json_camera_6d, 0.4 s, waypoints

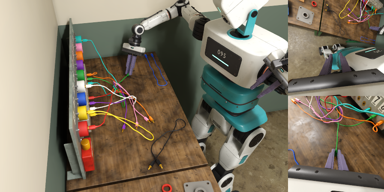R -92 -141 1572, -22 94 26, -89 -30 35, 12. L 422 -20 963, -23 47 85, -48 -82 32, 28. Base. Camera 953, 0 -76 -65
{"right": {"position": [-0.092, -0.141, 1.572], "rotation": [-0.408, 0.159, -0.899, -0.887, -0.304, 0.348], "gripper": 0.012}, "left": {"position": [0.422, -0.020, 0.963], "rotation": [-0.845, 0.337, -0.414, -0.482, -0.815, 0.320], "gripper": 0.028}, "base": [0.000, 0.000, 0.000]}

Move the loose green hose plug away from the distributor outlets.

{"right": {"position": [-0.096, -0.132, 1.569], "rotation": [-0.411, 0.150, -0.899, -0.885, -0.304, 0.354], "gripper": 0.000}, "left": {"position": [0.422, -0.020, 0.963], "rotation": [-0.845, 0.333, -0.418, -0.480, -0.817, 0.320], "gripper": 0.029}, "base": [0.000, 0.000, 0.000]}
